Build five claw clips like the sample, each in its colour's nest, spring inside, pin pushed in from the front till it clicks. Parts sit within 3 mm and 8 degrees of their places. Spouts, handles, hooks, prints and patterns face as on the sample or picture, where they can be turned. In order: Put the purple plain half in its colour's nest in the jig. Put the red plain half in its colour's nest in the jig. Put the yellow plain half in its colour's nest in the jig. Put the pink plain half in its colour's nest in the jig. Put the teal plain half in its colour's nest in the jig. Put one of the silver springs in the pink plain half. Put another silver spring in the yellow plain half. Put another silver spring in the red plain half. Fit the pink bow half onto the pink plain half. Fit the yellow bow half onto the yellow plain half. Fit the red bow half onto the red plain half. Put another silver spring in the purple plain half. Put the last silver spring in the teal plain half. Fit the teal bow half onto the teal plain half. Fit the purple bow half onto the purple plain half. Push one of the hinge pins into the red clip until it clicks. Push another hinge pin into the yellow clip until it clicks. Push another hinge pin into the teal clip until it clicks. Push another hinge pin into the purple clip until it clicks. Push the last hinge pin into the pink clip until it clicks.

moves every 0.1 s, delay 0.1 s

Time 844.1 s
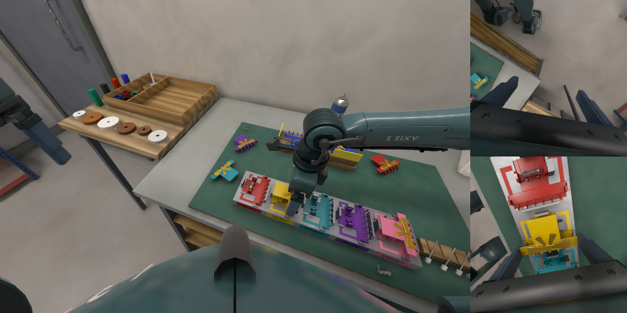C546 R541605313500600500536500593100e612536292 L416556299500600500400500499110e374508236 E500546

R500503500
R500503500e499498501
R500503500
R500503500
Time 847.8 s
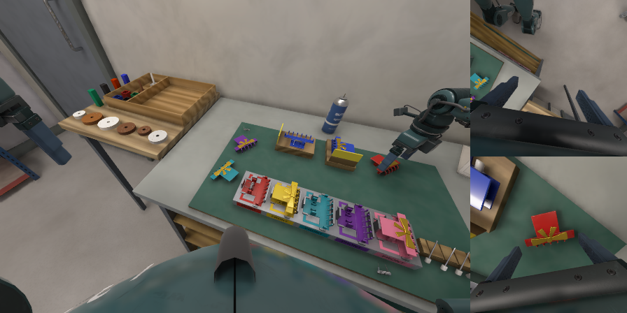C546 R631610347500600500590500543107e627540273 L416556299500600500400500499110e374508236 E500546

hold
hold
R499506500
R500512500
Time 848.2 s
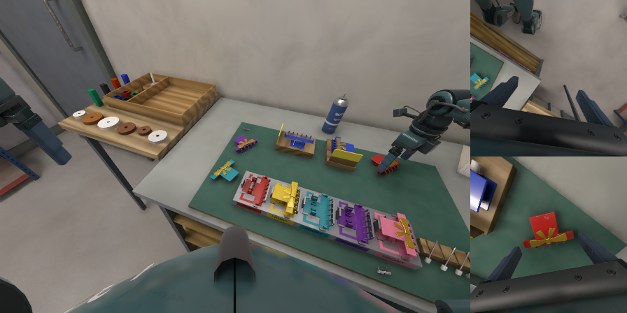C546 R631610347500600500590500543107e627540274 L416556299500600500400500499110e374508236 E500546

R500514500
R500511500
R500506500
R500503500500500500492
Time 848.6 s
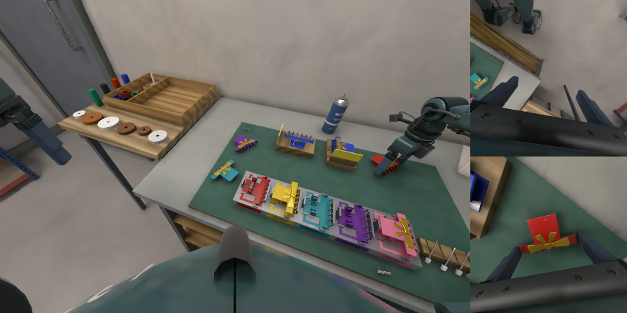C546 R631615347500600500590500543107e626542274 L416556299500600500400500499110e374508236 E500546

R500502501
hold
R499501500
R499500500500500500492
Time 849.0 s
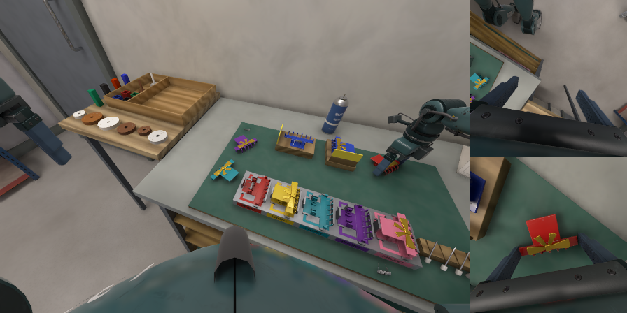C546 R631616347500600500590500543101e626542275 L416556299500600500400500499110e374508236 E500546

hold
R500500500500500500492
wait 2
R499491500
R496481499
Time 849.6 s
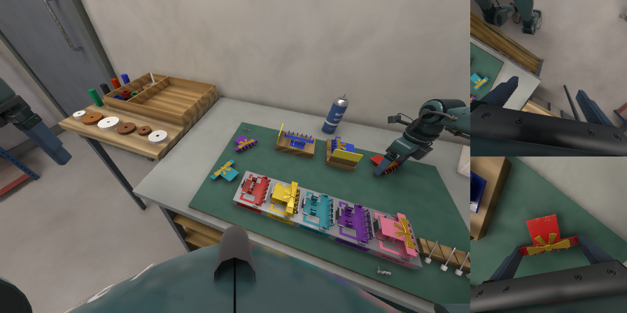C546 R631616347500600500590500543100e626542274 L416556299500600500400500499110e374508236 E500546

R487469497500498500500
R476461494500495500500
R463460492500492500500
R453466489500491500500
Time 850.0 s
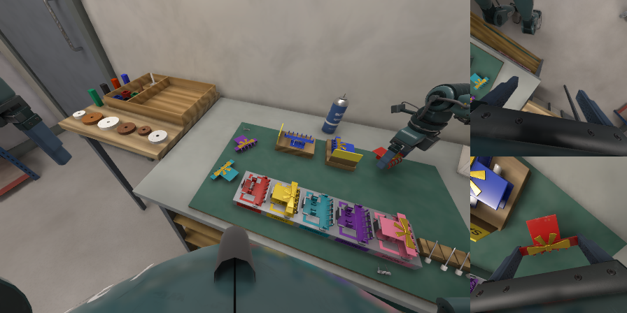C546 R625604346500600500589500546100e628538271 L416556299500600500400500499110e374508236 E500546

R446479488499490500500
R443492487499489501500e498494503
R443499487499488501500e496494507
R443500487500488501500
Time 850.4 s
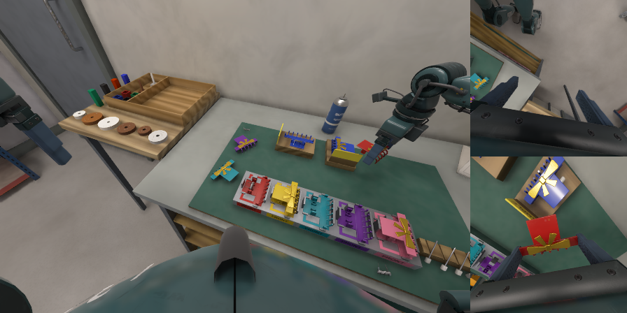C546 R603594340501600500581499559100e629535270 L416556299500600500400500499110e374508236 E500546

R442500487500489501500
R442500487500489501500
R442500487499489500500
R443501487499489500500e482493525
